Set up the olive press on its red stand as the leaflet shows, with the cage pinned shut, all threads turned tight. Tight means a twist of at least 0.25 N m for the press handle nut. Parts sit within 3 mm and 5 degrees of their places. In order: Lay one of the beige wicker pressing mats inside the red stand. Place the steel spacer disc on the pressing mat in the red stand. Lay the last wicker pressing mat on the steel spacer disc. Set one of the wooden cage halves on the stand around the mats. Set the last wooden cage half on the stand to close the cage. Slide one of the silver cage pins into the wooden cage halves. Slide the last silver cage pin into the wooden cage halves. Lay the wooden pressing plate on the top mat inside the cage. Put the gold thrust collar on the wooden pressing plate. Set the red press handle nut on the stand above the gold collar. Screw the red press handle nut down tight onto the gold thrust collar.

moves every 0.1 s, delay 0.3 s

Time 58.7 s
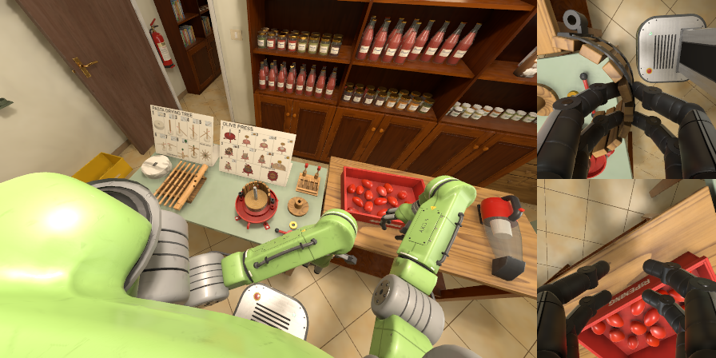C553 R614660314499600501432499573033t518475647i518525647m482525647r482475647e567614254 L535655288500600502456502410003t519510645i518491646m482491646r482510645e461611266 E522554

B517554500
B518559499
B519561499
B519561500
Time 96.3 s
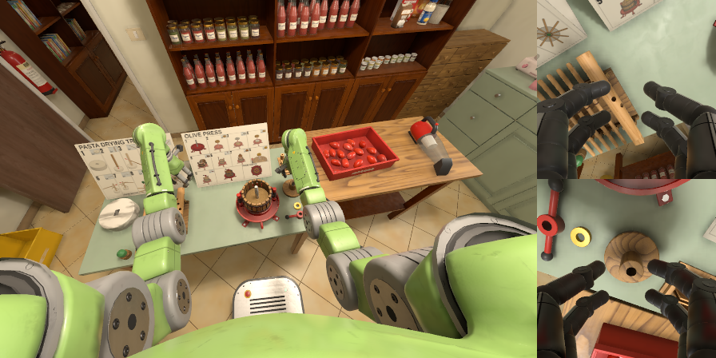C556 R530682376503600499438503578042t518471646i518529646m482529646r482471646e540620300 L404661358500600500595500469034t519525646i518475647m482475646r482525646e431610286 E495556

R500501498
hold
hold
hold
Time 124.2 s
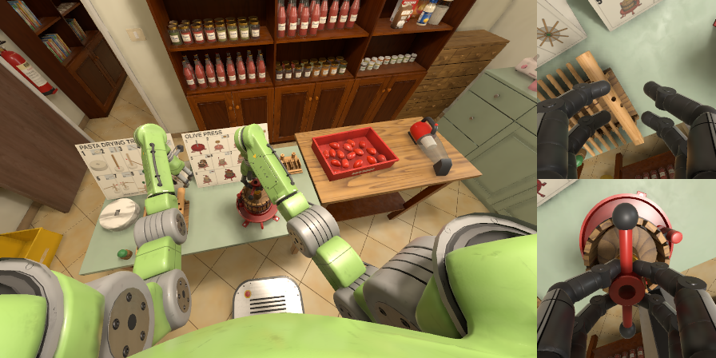C556 R486656351501600500597499474006t520490645i518513645m482512645r482487645e526605285 L405662358500600500595500469034t519525646i518475647m482475646r482525646e432612287 E495556

R501505499500502500500
R501502499500512500500
R502500499500524500500
R502500499500536500500
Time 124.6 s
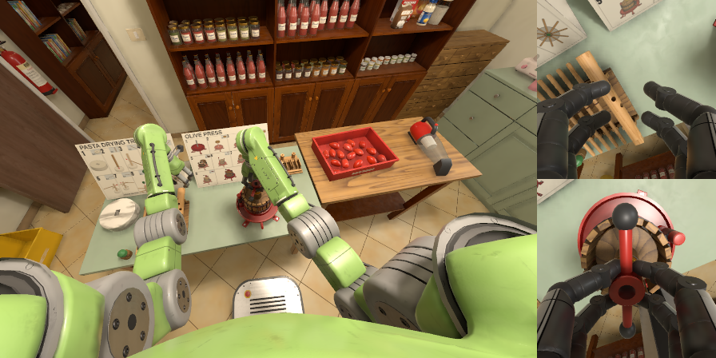C556 R486659351500600500596500473007t521490645i518513645m482512645r482487645e526607285 L405662358500600500595500469034t519525646i518475647m482475646r482525646e432612287 E495556

R502500499501545500500
R502500499501550500500
R502500499501552500500
R502500499501552500500
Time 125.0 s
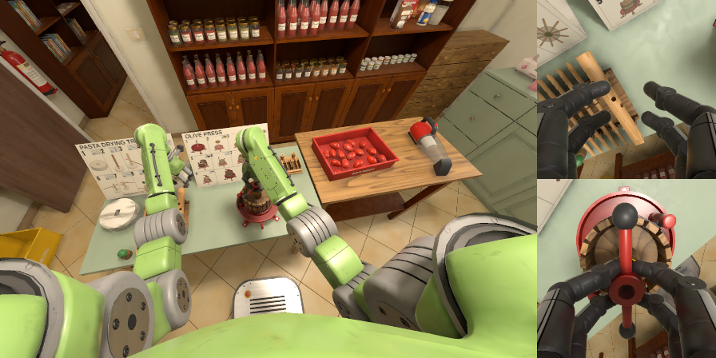C556 R486659351500600499571499430006t520490645i518513645m482512645r482487645e526609286 L405662358500600500595500469034t519525646i518475647m482475646r482525646e432612287 E495556

R502500499501552500500
R502500499500552500500
R502500499500551499500
R502500498500548499500
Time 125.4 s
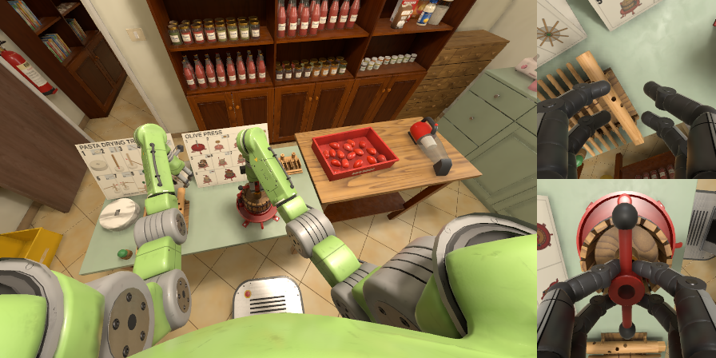C556 R486659351499600499500499400006t520490645i518513645m482512645r482487645e526613286 L405662358500600500595500469034t519525646i518475647m482475646r482525646e432612287 E495556

R502500498500541499500
R502500498500524499500
hold
R502500498500501500500
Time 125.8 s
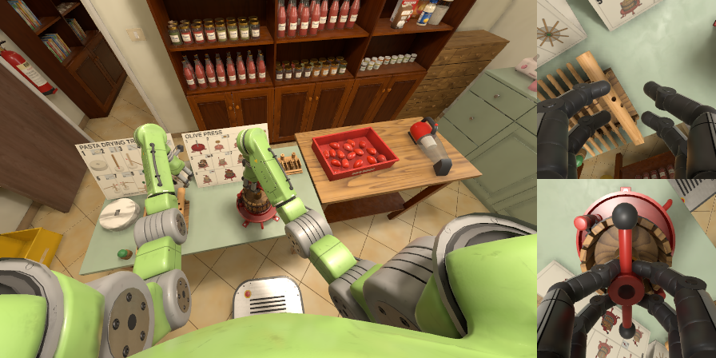C556 R486659351499600500435499424006t520490645i518513645m482512645r482487645e526617286 L405662358500600500595500469034t519525646i518475647m482475646r482525646e432612287 E495556

hold
R502500498500499499500
R501499499500500500500
hold
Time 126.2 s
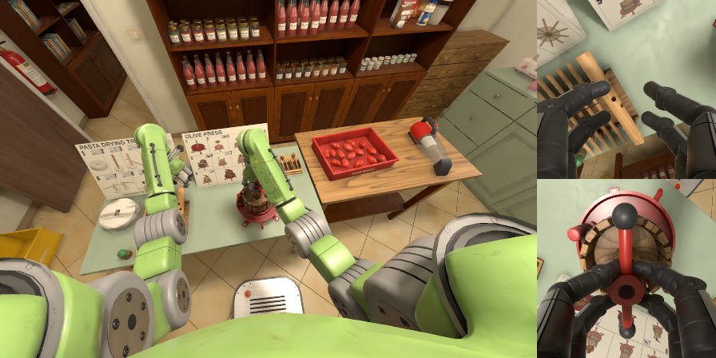C556 R486659351499600500429499430006t520490645i518513645m482512645r482487645e526618286 L405662358500600500595500469034t519525646i518475647m482475646r482525646e432612287 E495556

hold
hold
R501499499500500500500
hold
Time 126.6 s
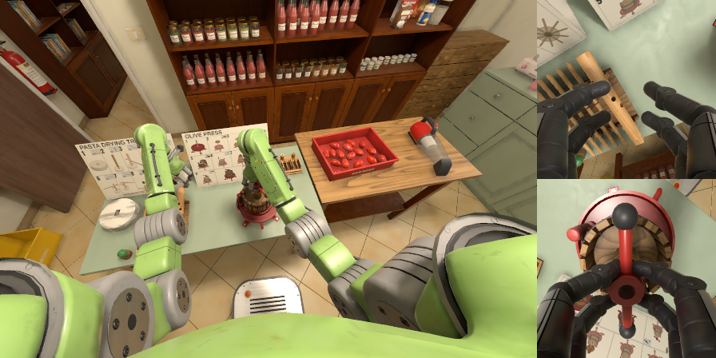C556 R486659351498600500429499430006t520490645i518513645m482512645r482487645e526618287 L405662358500600500595500469034t519525646i518475647m482475646r482525646e432612287 E495556

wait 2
Rt498527483i501458471m501459471r501542470
Rt499514493i501477489m501478489r501523489
R502500498500499499500t500499500i500499500m500499500r500501500
R502500498500499498500i500501500m500501500r500499500
Rt500499500i500501500m500501500r500499500
Rt499499500i500501500m500501500r500499500
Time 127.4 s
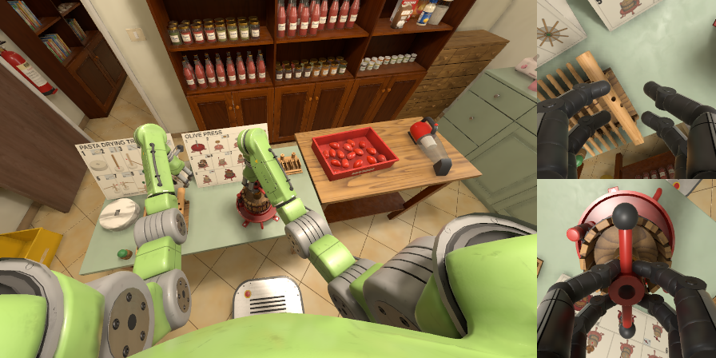C556 R486659351498600500429499430007t521490645i518513645m482513645r482487646e525617287 L405662358500600500595500469034t519525646i518475647m482475646r482525646e432612287 E495556

Rt499497500i500503500m500502500r500498500
Rm500503499r500498499
Rt500497499i500503499r500498499
Rt500499499i500500499
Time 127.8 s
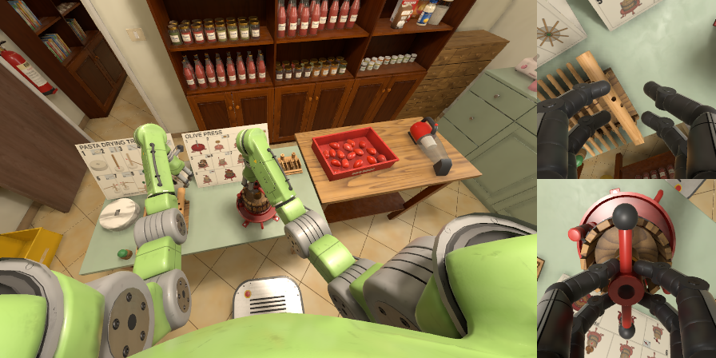C556 R486659351500600500429500429012t521487645i518516646m482516646r482484646e525617287 L405662358500600500595500469034t519525646i518475647m482475646r482525646e432612287 E495556

Rm500501500
Rt500501500i500499500
Rm500499500r500501500
hold
R501499499
R501494499
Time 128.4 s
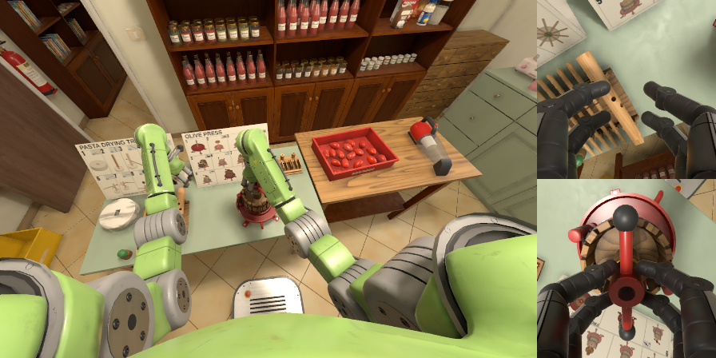C556 R486659350500600500429500429016t520485645i518517645m482518645r482482645e525617287 L405662358500600500595500469034t519525646i518475647m482475646r482525646e432612287 E495556

R501486499
R501483499
R501483499e499486502 Le500501502
R501488498e500488501 Le500502502
Rt499497501i500501501m500501501r500499501
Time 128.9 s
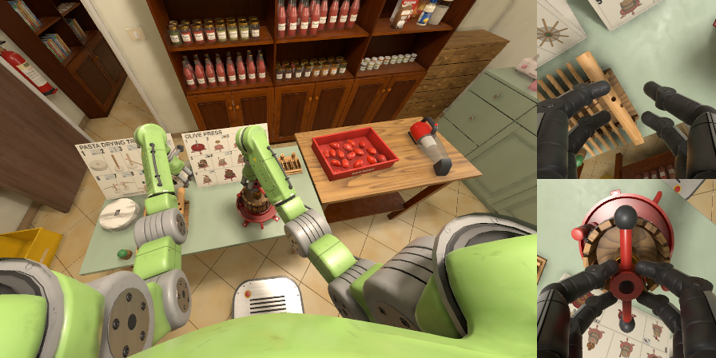C556 R486655351500600500429500429016t520485645i518517645m482518645r482482645e525615287 L405662358500600500595500469034t519525646i518475647m482475646r482525646e432612287 E495556

R501499499t499496502i500502501r500498501
Ri500502501m500502501
Rt499498501
hold
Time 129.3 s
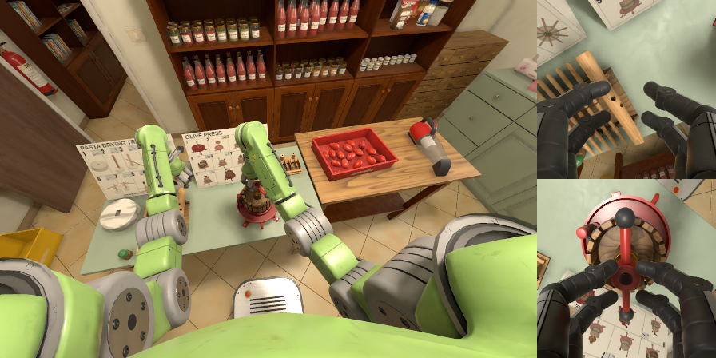C556 R486653350500600500429500429019t520483646i518518646m482518646r482481646e525613287 L405663358500600500595500469034t519525646i518475647m482475646r482525646e432614287 E495556

Rm500501501
Rt500510501i500499503m500499503r500501503
Rt500529500i500501507m500495506r500505507
Rt500547491i500492507m500491508r500508507
Rt500548483i500490506m500495506r500509506
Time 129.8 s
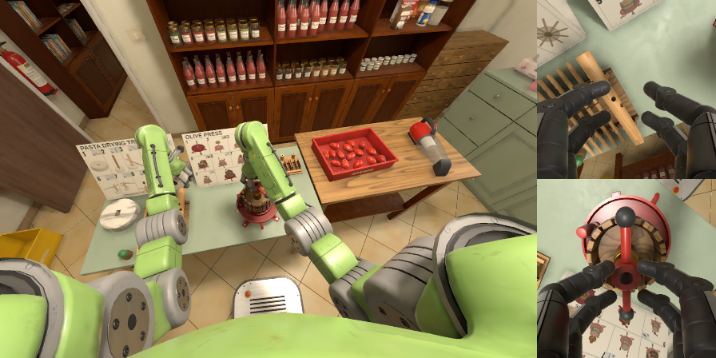C556 R486653350500600500429500429020t519483647i518519647m482520647r482480647e525613287 L405663358500600500595500469034t519525646i518475647m482475646r482525646e432613287 E495556

Rt500531485m500493502r500508502
Rt500523485m500495500
Rt499516488i500481498m500498500r500505499
Rt497507494i500477495m500494496r500508495
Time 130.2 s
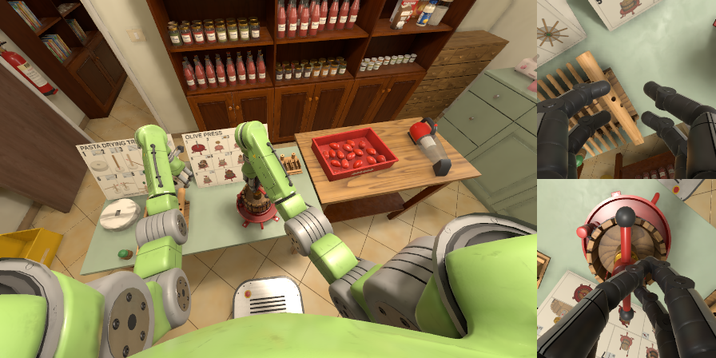C556 R486652351500600500429500429000t519521645i518530658m482516656r482485656e525613287 L405663358500600500595500469034t519525646i518475647m482475646r482525646e432613287 E495556

Rt492498498i500474482m500491483r500510484
Rt487486501i500480463m500493464r500509465
Rt485481500i500486456m500499458r500499457
Rt490481502i500490465m500503472
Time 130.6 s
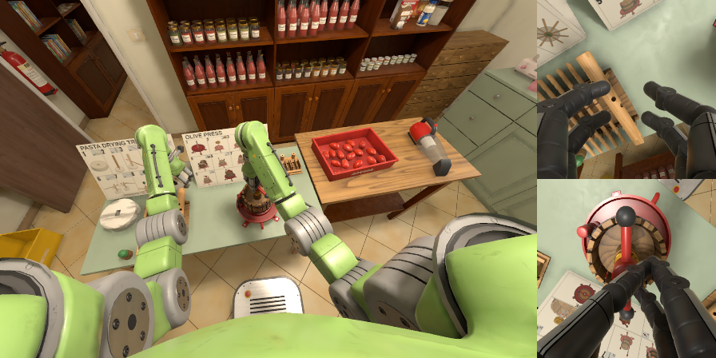C556 R486652351500600500429500429000t516518645i518526655m482510651r482490652e525613287 L405663358500600500595500469034t519525646i518475647m482475646r482525646e432613287 E495556

Rt495490500m500504485r500495484
Rt498497500i500503497r500499495
Ri500501496m500502497r500499498
R503499500i500500496
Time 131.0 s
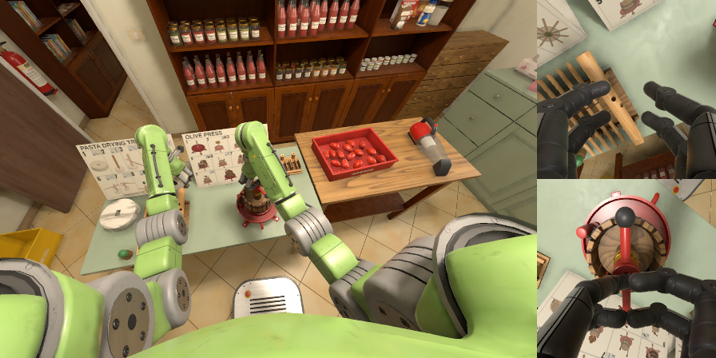C556 R486653350500600500429500429000t501499646i518512613m482509611r482490610e525613287 L405662358500600500595500469034t519525646i518475647m482475646r482525646e432614287 E495556

R512499503t500501500i500499497
R521501505
R526506502t500501501
R526511497i500499499
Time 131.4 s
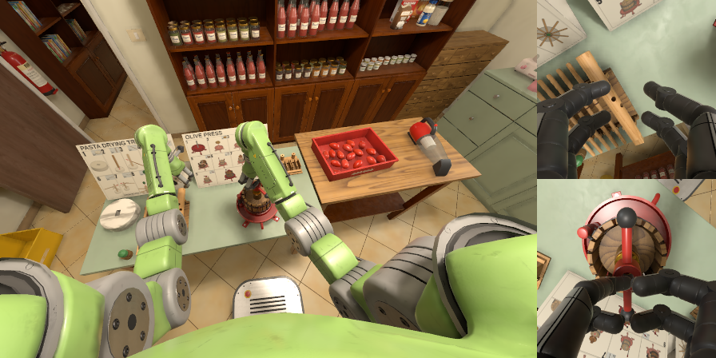C556 R488653351500600500429500429000t500499646i518512609m482511608r482489608e526613287 L405663358500600500595500469034t519525646i518475647m482475646r482525646e432613287 E495556

R519513492
R509512488
R499508481
R494503478
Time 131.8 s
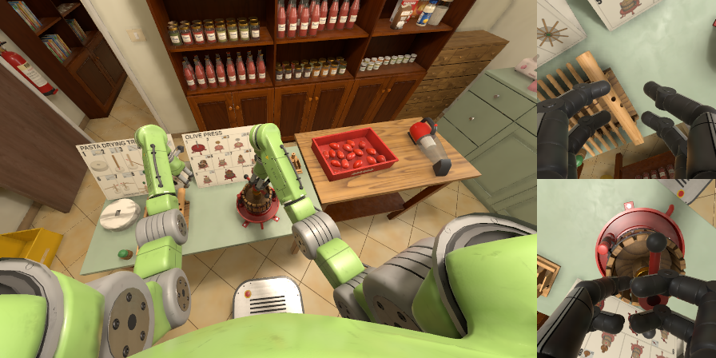C556 R498657351499600500429499429000t500500647i518511608m482511608r482489608e531616284 L405662358500600500595500469034t519525646i518475647m482475646r482525646e431613287 E495556

R495500485
R499499495
hold
Rt500501500
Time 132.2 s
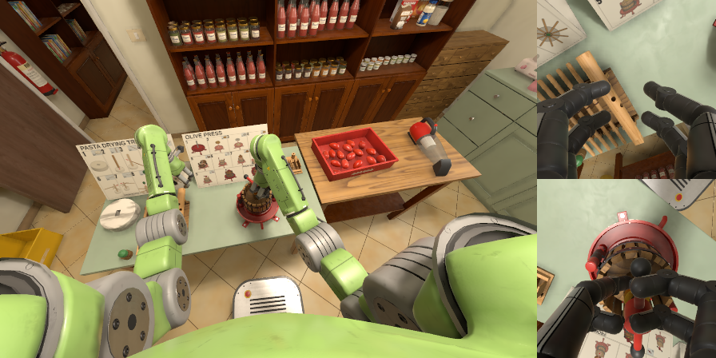C556 R497659344500600500429500429000t500499647i518511608m482511608r482489608e532619279 L405662358500600500595500469034t519525646i518475647m482475646r482525646e432613287 E495556

hold
hold
hold
R500500499
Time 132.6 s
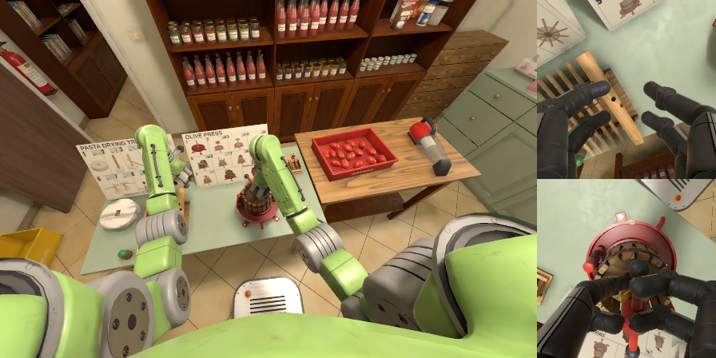C556 R496659344500600500429500429000t500500647i518511608m482511608r482489608e532619278 L405663358500600500595500469034t519525646i518475647m482475646r482525646e432613287 E495556

hold
hold
R498499497
R485499488t500501499
R470500481
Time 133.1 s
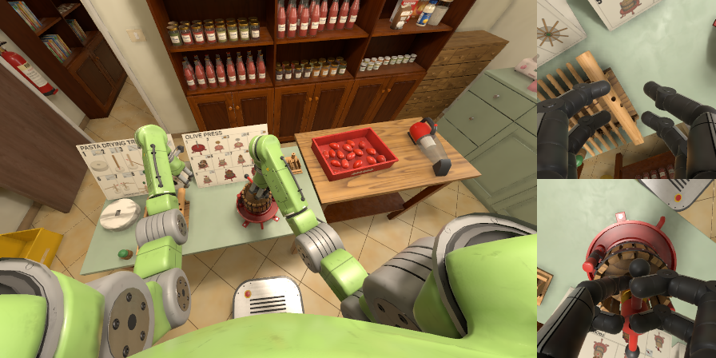C556 R496659344500600500429500429000t500500647i518511608m482511608r482489608e532619279 L405662358500600500595500469034t519525646i518475647m482475646r482525646e432613287 E495556

R461500489
R459499504t500502499
R465499520t500502499
R476499533
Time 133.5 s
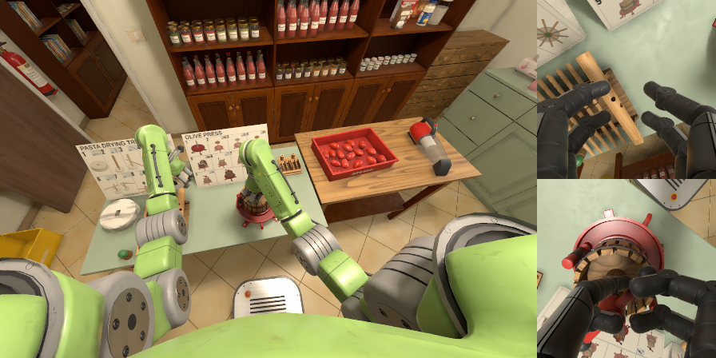C556 R485659339500600500429500429000t500499647i518511608m482511608r482489608e527619279 L405662358500600500595500469034t519525646i518475647m482475646r482525646e431613287 E495556

R492499540
R509499541
R526499534
R538500523t499498501
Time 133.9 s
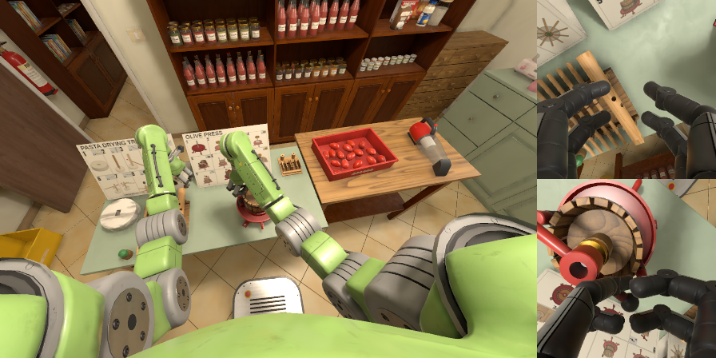C556 R474659352501600499429500429000t501502646i518511608m482511608r482489608e518614291 L405663359500600500595500469034t519525646i518475647m482475646r482525646e432613287 E495556

R543501507
R543500491t500497501
R535500475t500497501
R524501465t500496502
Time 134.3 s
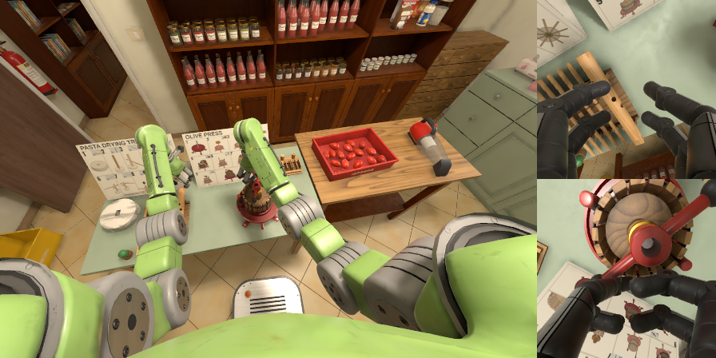C556 R487660362500600499429499429000t500502646i518511608m482511608r482489608e524614295 L405663358500600500595500469034t519525646i518475647m482475646r482525646e432613286 E495556

R508501459
R491500458
R475501466t501501500
R465501477
